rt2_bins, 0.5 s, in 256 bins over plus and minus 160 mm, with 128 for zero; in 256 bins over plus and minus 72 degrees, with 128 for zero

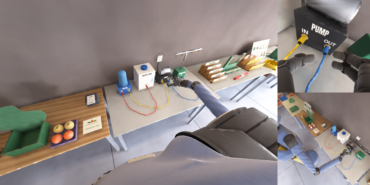R 775 -755 65, 81 -4 -59, 16 -94 29, 45, tips 0 -35 160, 15 32 160, -15 33 160. Base. Head -24 49. Camera 124 -40 889, 60 -26 -76, -41 -91 0

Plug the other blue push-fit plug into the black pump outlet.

0 71 132 180 128 128 129 181 128 129 127 128 128 128 128 128 128 128 128 128 128 128
